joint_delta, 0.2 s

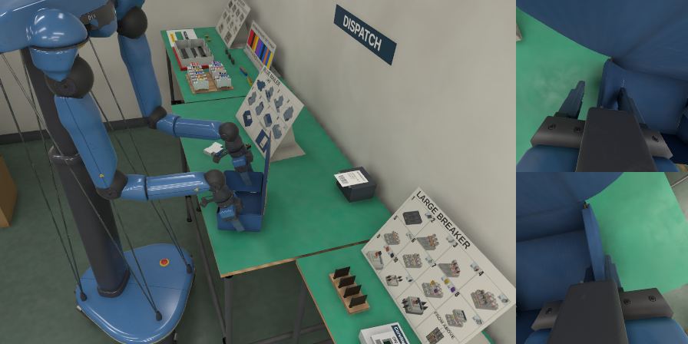R joints -16 0 93 -5 -71 13, 507 -114 25, 39 3 -92, 7 -100 0, 14. L joints -16 1 99 -7 -80 20, 509 120 61, 36 2 -93, 7 -100 0, 62. Torso joints 799. Base. Camera 639 -1104 1076, -6 78 -63, 99 11 4

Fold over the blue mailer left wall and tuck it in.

R497496496497518504495 L501502498500500499460 B500500500
